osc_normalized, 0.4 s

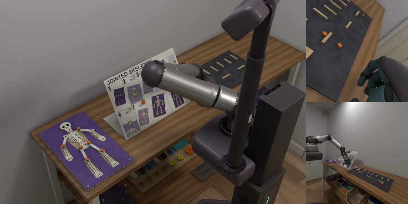R 402 -194 86, 1 1 -100, -1 -100 -1, 12, tips 17 28 106, 18 66 108, 6 44 74, -10 40 66, -21 39 59. Base. Camera -569 975 1364, 57 -49 -66, -65 -76 0

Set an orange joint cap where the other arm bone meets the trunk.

[0.210, -0.498, -0.136, 0.005, 0.005, -0.387, 0.75, 0.000, 0.000, 0.000, 0.000, 0.000, 0.000, 0.000, 0.000, 0.000, 0.000, 0.000, 0.000, 0.000, 0.000, 0.000, 0.000, 0.000, 0.000]
